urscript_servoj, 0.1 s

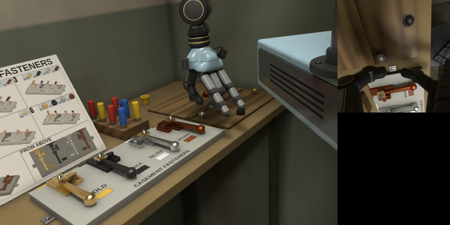R joints -2 48 35 118 -51 33 -138, 543 277 65, -3 -2 -100, -85 -52 4, 30, tips 0 -28 158, 30 121 160, 0 26 161, -30 123 159. Torso joints 621. Base. Camera -372 403 401, 94 -1 -35, -6 -99 -11
servoj([-0.0282, 0.8321, 0.6052, 2.0561, -0.8830, 0.5778, -2.4138])
rq_move(204)
set_thumb([0.000, -0.028, 0.158])
set_index([0.030, 0.121, 0.160])
set_middle([0.000, 0.026, 0.161])
set_ring([-0.030, 0.123, 0.159])
set_torso([0.621])
set_base([0.000, 0.000, 0.0000])

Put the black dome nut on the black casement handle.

servoj([0.0532, 0.8259, 0.5718, 2.0750, -0.8602, 0.5562, -2.3958])
rq_move(205)
set_thumb([0.000, -0.027, 0.158])
set_index([0.030, 0.125, 0.157])
set_middle([0.000, 0.025, 0.161])
set_ring([-0.030, 0.125, 0.157])
set_base([0.000, 0.000, 0.0001])
